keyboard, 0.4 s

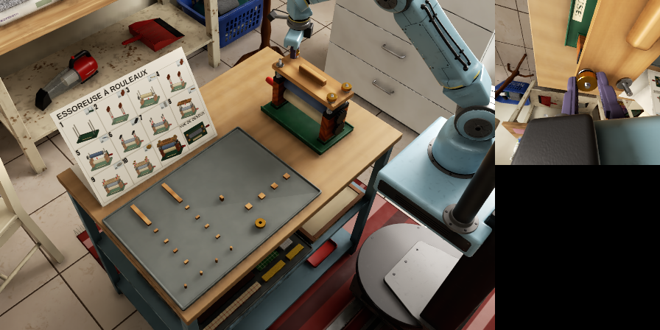R 154 960 1231, 0 100 0, -35 0 -94, 26. Base. Camera 1168, 0 78 62, 100 0 0

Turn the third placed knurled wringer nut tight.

> z10
